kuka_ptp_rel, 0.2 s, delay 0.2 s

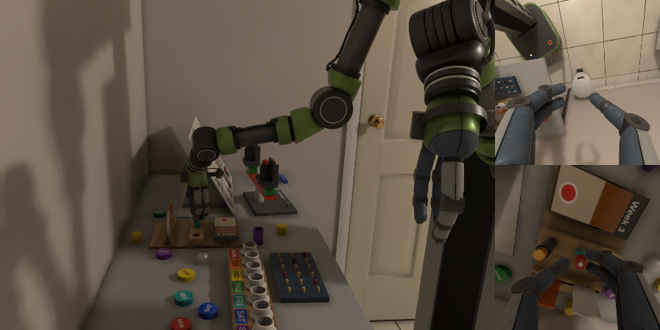R joints 26 12 66 -39 -61 -107, 484 -487 73, 0 0 -100, -9 100 0, 23, tips 0 -20 145, 12 20 146, -12 19 147. L joints 7 0 132 -29 -101 -145, 438 317 366, 0 0 -100, 57 82 0, 36, tips 0 27 146, 12 -26 147, -12 -26 147. Torso joints 803. Base. Camera 862 673 578, -41 -87 -28, -91 42 2

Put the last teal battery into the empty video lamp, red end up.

R: GRIP(8.4)
R: SET_thumb({thumb_x 0.0, thumb_y 3.0, thumb_z 0.0})
R: SET_index({index_x 0.0, index_y -2.3, index_z 0.0})
R: SET_middle({middle_x 0.0, middle_y -2.8, middle_z 0.0})
L: GRIP(35.9)
